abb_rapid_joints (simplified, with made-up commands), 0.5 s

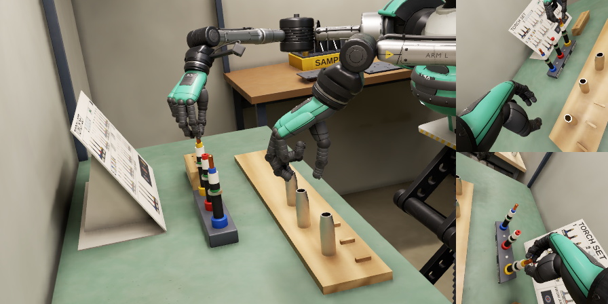R joints 99 30 -83 66 98 -63 -16, 647 -91 169, 0 -1 -100, 64 77 -1, 10, tips 15 34 124, 24 60 125, 6 59 125, -10 41 60, -21 39 55. L joints 125 74 -110 106 98 -58 1, 523 288 180, 0 1 -100, -87 50 1, 34, tips 15 -22 124, 24 -71 125, 6 -71 125, -10 -40 66, -21 -39 59. Torso joints 249. Base. Camera 775 1106 519, -15 -93 -32, -97 20 -12
T_ROB_R: MoveAbsJ [99.5,30.4,-83.1,65.9,98.3,-63.0,-16.3], v10, fine, tool0;
T_ROB_R: g_MoveTo 10.0;
T_ROB_R: Set_thumb [14.7,34.1,124.3];
T_ROB_R: Set_index [24.0,59.5,125.0];
T_ROB_R: Set_middle [6.3,58.6,124.9];
T_ROB_R: Set_ring [-9.8,40.5,60.0];
T_ROB_R: Set_little [-21.3,38.7,54.7];
T_ROB_L: MoveAbsJ [124.6,73.8,-109.7,105.5,98.1,-58.2,1.2], v10, fine, tool0;
T_ROB_L: g_MoveTo 34.0;
T_ROB_L: Set_thumb [15.3,-22.4,124.3];
T_ROB_L: Set_index [23.6,-71.5,125.3];
T_ROB_L: Set_middle [6.4,-71.3,125.1];
T_ROB_L: Set_ring [-9.8,-40.1,65.8];
T_ROB_L: Set_little [-21.2,-38.9,59.1];
Set_torso [249.1];
Set_base [0.0,0.0,0.0];

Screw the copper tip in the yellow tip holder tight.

T_ROB_R: MoveAbsJ [97.5,16.9,-74.5,37.5,110.3,-81.9,-61.2], v300, fine, tool0;
T_ROB_R: g_MoveTo 0.2;
T_ROB_R: Set_thumb [15.8,40.0,123.6];
T_ROB_R: Set_index [23.2,57.0,124.9];
T_ROB_R: Set_middle [6.3,51.7,125.0];
T_ROB_R: Set_ring [-9.8,40.5,65.6];
T_ROB_R: Set_little [-21.5,39.4,60.0];
T_ROB_L: MoveAbsJ [124.7,73.8,-109.6,105.7,98.0,-58.2,1.3], v10, fine, tool0;
T_ROB_L: g_MoveTo 34.1;
T_ROB_L: Set_thumb [15.4,-22.2,124.3];
T_ROB_L: Set_middle [6.4,-71.4,125.1];
T_ROB_L: Set_ring [-9.6,-40.7,65.3];
T_ROB_L: Set_little [-21.5,-38.9,58.6];
Set_base [0.0,-0.1,0.0];
